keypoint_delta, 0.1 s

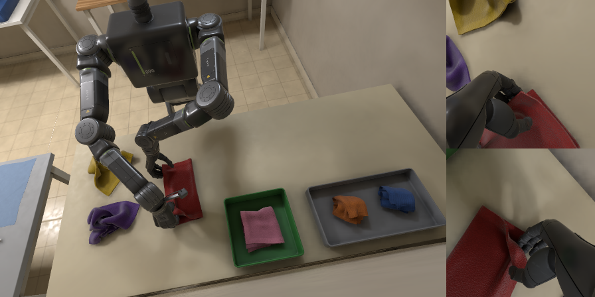R -286 876 218, -9 87 48, 17 48 -86, 32, tips 15 23 124, 21 70 125, 4 70 125, -12 70 122, -28 72 109. L -338 876 411, 52 84 -12, 84 -49 21, 30, tips 15 -24 125, 21 -69 126, 4 -70 125, -12 -70 122, -28 -72 109. Base. Camera 910, -9 87 49, 99 10 0

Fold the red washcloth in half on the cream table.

R499498500501499501503502493t500500500i500500500m500500500r500500500l500500500 L499497499501501502493504500t500501499i500499500m500500500r500500500l500500500 B500500500
